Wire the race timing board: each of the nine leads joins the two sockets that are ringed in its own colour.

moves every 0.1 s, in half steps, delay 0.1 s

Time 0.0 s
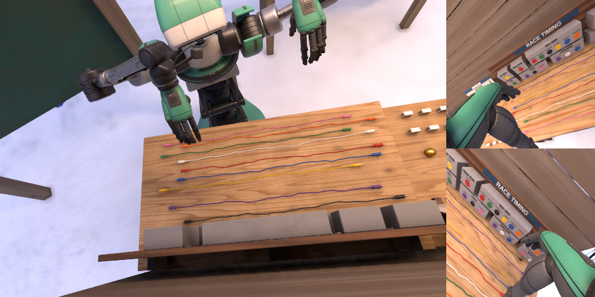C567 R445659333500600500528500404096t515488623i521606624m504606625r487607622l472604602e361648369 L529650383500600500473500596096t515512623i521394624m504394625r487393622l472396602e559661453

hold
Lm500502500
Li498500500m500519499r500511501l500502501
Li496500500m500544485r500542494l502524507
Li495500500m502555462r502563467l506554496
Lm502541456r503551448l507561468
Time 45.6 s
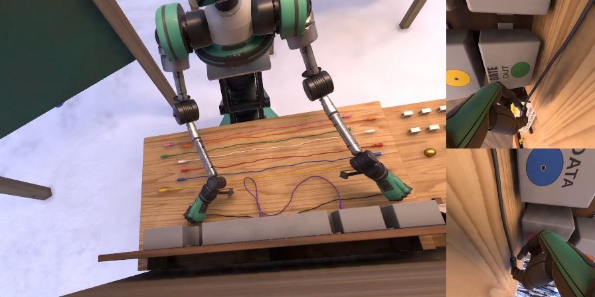C567 R413755273421562503497500400007t516532624i516563625m507545563r490543556l478542551e419711373 L621747292578561514482500598000t515461624i516437625m507455564r490458557l479459552e553711388

R500482500m499499507r500500504
Rm500500507r500501504l500500503
Ri500499500m500499503r500500502l500500502
Rm500500502r500500502
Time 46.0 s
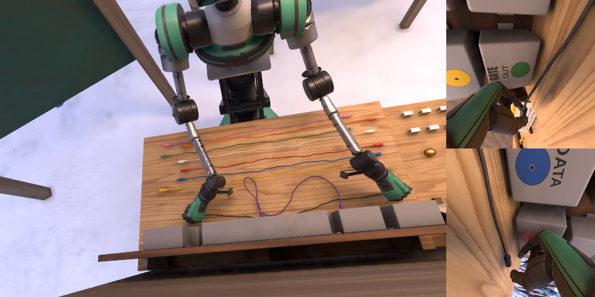C567 R413752273421562503497500400014t516527625i515568626m506543573r490542563l478540557e418711373 L621747292578561514482500598000t515461624i516437625m507455564r490458557l479459552e553711388

hold
R500500500t499502500i500497500r500498502l501499501
R496508500500504500500t500506499i501495499
R492516502500508500500t500502500i500498500
R492520505500508500500
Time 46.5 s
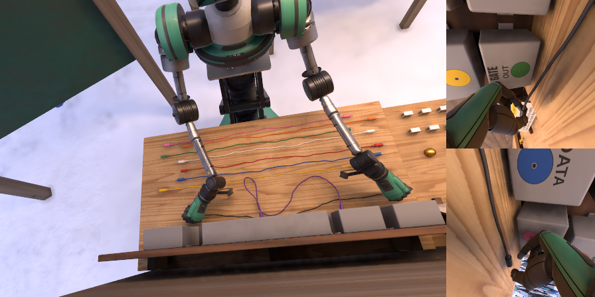C567 R413753273421562504495500400009t515530624i516564625m506543574r490540566l479539559e418711373 L621747292578561514482500598000t515461624i516437625m507455564r490458557l479459552e553711388

R495520504500506500500
R497518498
R500512493t500503500i500497500
R501508494t500506500i501494500
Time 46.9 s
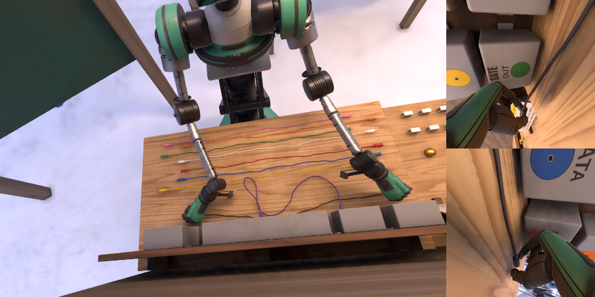C567 R412757273421561507491500400010t515529625i515565626m506543574r490540566l479539559e420710372 L621747292578561514482500598000t515461624i516437625m507455564r490458557l479459552e553711388

Ri500494500
Rt501506500i501494500
Rt501506499i501492499
Rt501502499i501496499
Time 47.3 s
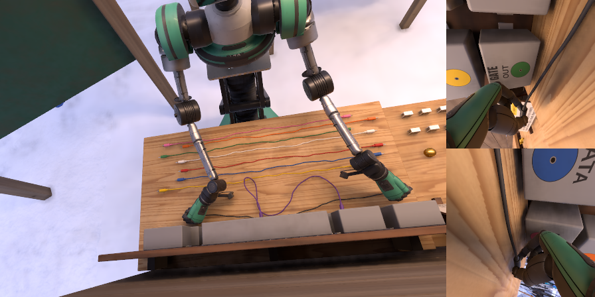C567 R412757272421561507491500400003t514534625i515561626m506543574r490540566l479539559e421709371 L621747292578561514482500598000t515461624i516437625m507455564r490458557l479459552e553711388

Rt501508497i502490496m500500499r500500499
Rt502514495i503484494m500500497r500500497l500500498
R499502502t502518494i503480493l501500497
R500492504m500500497r500500497
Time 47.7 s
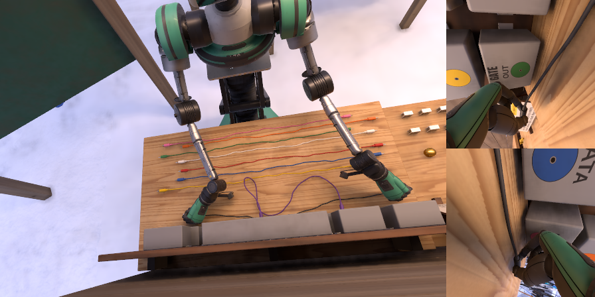C567 R412757272421561507492500400001t515536624i516560626m506543572r490540564l479539558e421709371 L621747292578561514482500598000t515461624i516437625m507455564r490458557l479459552e553711388

R499480509m500500497r500500497l501501497 Lt500494498i501508498m500500499r500499499
R502466508t502515495i503485494m500500497r500500497
R507458509t501510497i502490497m500500497r500500497l500500498
R511456509t501508497i502492497m500500497r500500497l500500498
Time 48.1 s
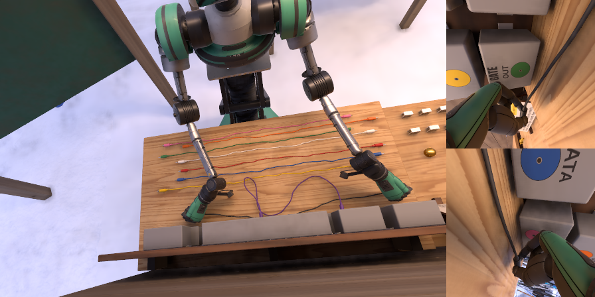C567 R412753273422562507492500400001t515535624i516559626m506544569r490540560l479540555e419710372 L621747292578561514482500598001t514462624i516437625m507455564r490457557l479459552e553711388

R512464512m500500497l500500498
R508480510i501491497m500500497r500501498l500501498
Rt501509498m500501498
hold
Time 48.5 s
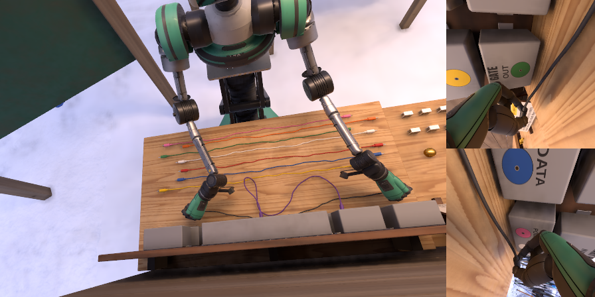C567 R414747275421562507492500400001t515535624i516559626m506544565r491540558l479540552e418711373 L621747292578561514482500598001t514462624i516437625m507455563r490457557l479459552e553711388

Rm500501499r499502499l500501499
R502494501 L496498502500504500500
R511474509500490500500e471504506 L478490513500514500500
R522450518501478498500e451510515 L458480524501524498500
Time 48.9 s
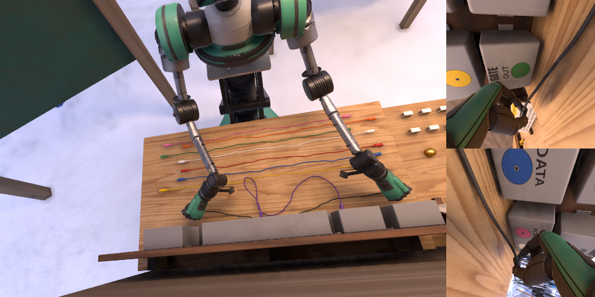C567 R415746275421561507492500400002t515535625i516559626m507545564r490542557l478541551e418711373 L620747292578561513484499599001t514462624i516437625m507455563r490457557l479459552e553711388

R530432527501468498500t501510497i501490497r500501500e453520528 L441476528502532497500
R537424531499462497500t502511496i502488496e463520534 L434480526500536496500t502491498i501508498l500499499
R545428529499460497500t502513496i502487496m500500499r500501499 L433488518500540496500t502489497i501510497
R550434525500460500500t502514495i502485495 L435492512500540496500t502488496i501511496
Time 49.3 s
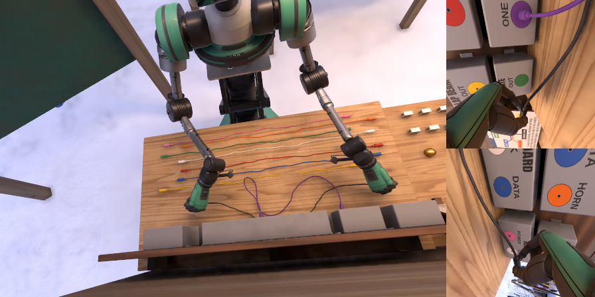C567 R421732280423563487516500401002t515536624i516559626m507545564r490543557l478541551e410715378 L608743297580559495507499600000t514462625i516437625m507455563r490457557l478458551e553720401

R557448522500460500500t502516495i503483494 L437496509500540496500t502486495i502513495
R560458520501460498500t502518494i503482493 L440496506499538497500t502485494i502515495m500500499
R564468517501460498500 L440498504499540497500t502484494
R567474517501460498500 L442498503499540497500i502515495e531496537
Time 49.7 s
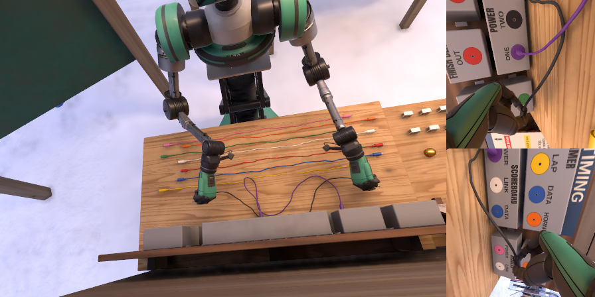C567 R434722283430563466543499410001t515536624i516559626m507545563r490543556l478541551e405716382 L595741297577557473534498594000t514461624i516438624m507455563r490457556l478458551e557722413

R570482516501460498500t502512496i502487495l500501500 L444500504501540498500
R569484513501460498500t502510496i502489496 L445498502503538499500
R568488510499460497500t501512496i502487496 L446498500503538499500
R568490510499460497500t501515495i502486495 L444500499504540500500
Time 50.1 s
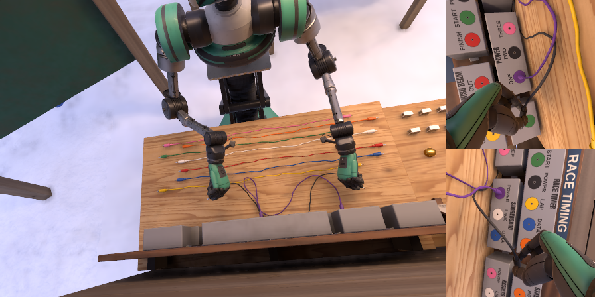C567 R448718285443563448567499426002t515535624i516559626m507545563r490543556l478542551e403716383 L583741297568556453559497581000t514461624i516438625m507455562r490457556l478458551e564720420

R568496510501458498500t502516494i503484494 L446500500507540500500
R571496510501458498500t502518494i503482493 L447498499507540500500
R571496510499460497500 L446498496509538501500
R572496508499460497500 L445498495510538499500
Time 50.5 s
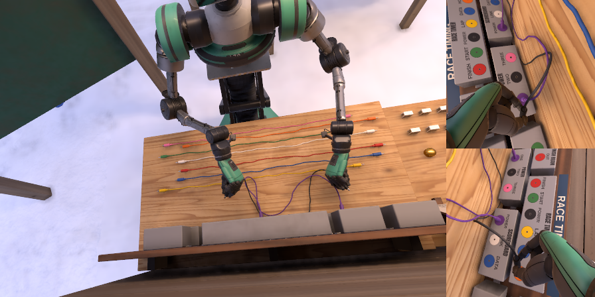C567 R464716287462564433586498448001t515536624i516559626m507545563r490543556l478542551e402715382 L571741296553558438579493561000t514461624i516438625m507455562r490457556l478458551e575714421

R573498506499458497500 L445500495511538497500
R574498505501458498500 L443500494511538497500
R576498506501460498500 L441502490511538497500
R580500503501460498500 L441506486511538497500
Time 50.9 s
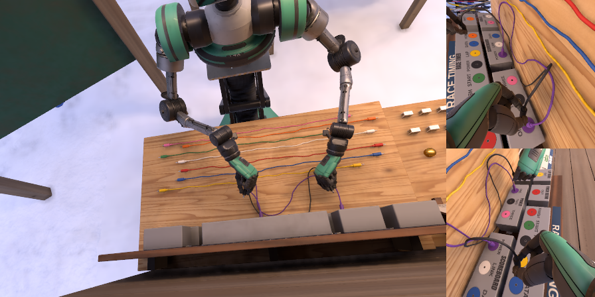C567 R478716288480564425596497472001t515536624i516559626m507545563r490543556l478542551e403713379 L560742295538562432591488540000t514461624i516438625m507455562r490457556l478458551e581707416

R582504495501458498500 L448516478512540496500e484496449
R577506483499460497500 L458526468509538496500
R552510459499470497500 L478528454505532499500
R524512440501482498500 L496522444503522499500
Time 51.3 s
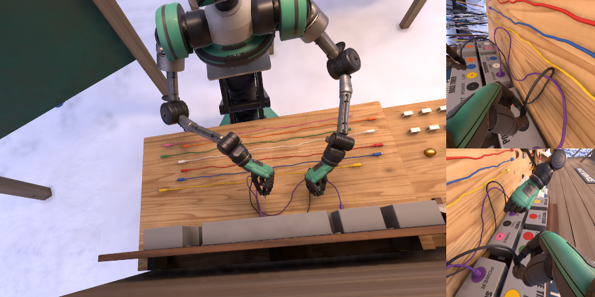C567 R497716286505563423600496503001t515536624i516559626m507545563r490543556l478542551e407708372 L548746289519567429598483510000t514461624i516438625m507455562r490457556l478458551e578706406

R504508439 L504512446503512499500
R502502454 L501504459t502487495i502514495
R500500477 L501498479t502488496i502512496
R501498494t502512496i502487496 Lt501493498i501507498r500499499
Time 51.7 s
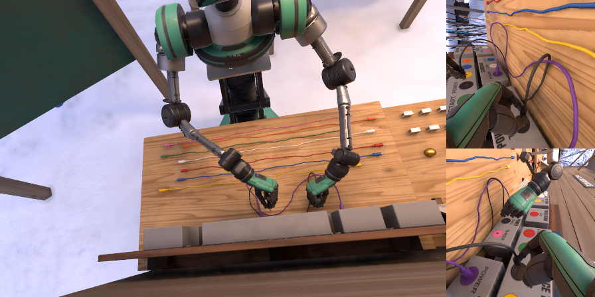C567 R499718275509564424600495508001t515536624i516559626m507545563r490543556l478542551e411703366 L548749279514569429599483503000t514461624i515438624m507455562r490457556l478458551e572704394

Rt501508498i501492498 L502498501t501494498i501506498
Lm500500501
R498500499 Lr500501500
Rm500500501l501499500
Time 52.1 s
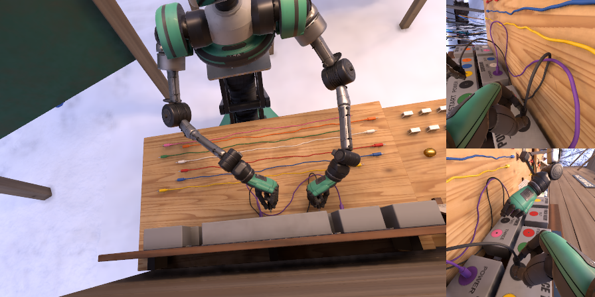C567 R499718275509564423600495508002t515535625i516559626m507545563r490543556l478542551e412702365 L548749279514569429598483503001t514462624i516438624m507455563r490456556l478458551e571704393

R499500495 L499500497494496499500
R502498489 L500502493487492499500
R503498488502500501500 L501504491484490500500
R503500488 L501504491484490500500
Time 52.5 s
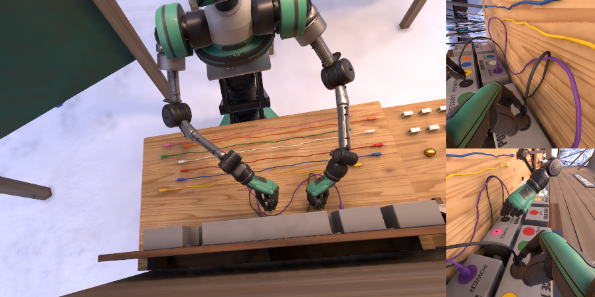C567 R499718273509564423600495508002t515535625i516559626m507545564r490543556l478541551e413702365 L548749278517564425598483507001t514462624i516438624m507455563r490457556l478458551e571705394

R501500491503500499500 L500502493489494498500
R500498496
L500500500
hold
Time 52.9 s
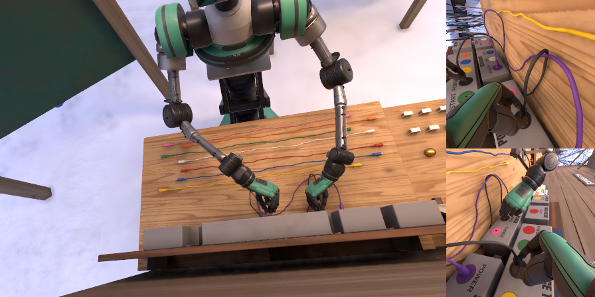C567 R499718271509565424600495508002t515535625i516559626m507545564r490543556l478541551e414700364 L548749277520560422598483512001t514462624i516438624m507455563r490457556l478458551e570707396

hold
R501500498 L502500501496498500500
R502500497500502500500 L501500503491496499500
R501500494 L500500500491498499500
R501500494502502501500 L499498497
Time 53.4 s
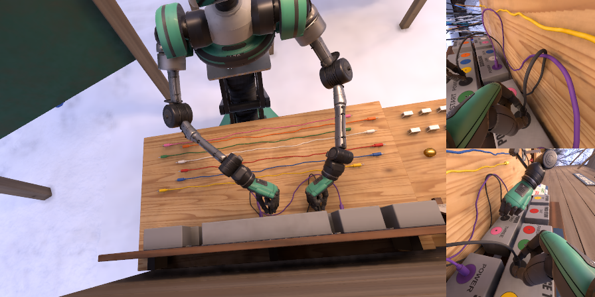C567 R500718271509565424600495507002t515535625i516559626m507545564r490543556l478541551e414700363 L548749277521557421598483513001t514462624i516438624m507455563r490457556l478458551e571708397

R500500493 L500498496
R500500493 L500498493
R500500493i502490497r500500501l500500501 L500500493
Rt502511497i502489496 L500500493
